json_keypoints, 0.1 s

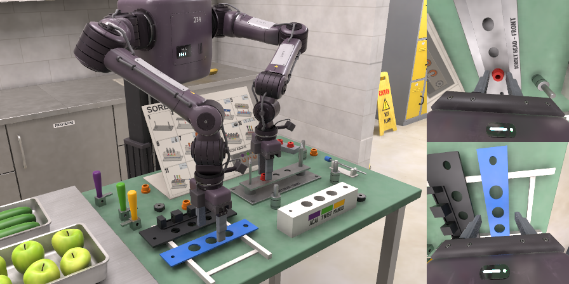R 503 -342 53, 0 0 -100, 97 -26 0, 74. L 437 -2 55, -1 0 -100, 87 -50 -1, 36. Base. Camera 1066 -984 604, -61 71 -36, 77 64 -2
{"right": {"points": [503.2, -342.3, 173.0, 457.4, -329.7, 53.3, 548.0, -353.9, 52.8]}, "left": {"points": [438.1, -2.3, 175.4, 461.8, -16.2, 55.3, 413.1, 12.0, 55.6]}, "base": [0.0, 0.0, 0.000]}

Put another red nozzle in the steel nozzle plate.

{"right": {"points": [502.9, -342.4, 173.1, 457.2, -329.7, 53.3, 547.8, -353.9, 52.9]}, "left": {"points": [434.9, 8.0, 197.9, 460.9, -7.8, 77.7, 407.5, 24.3, 78.1]}, "base": [0.1, 0.0, 0.000]}
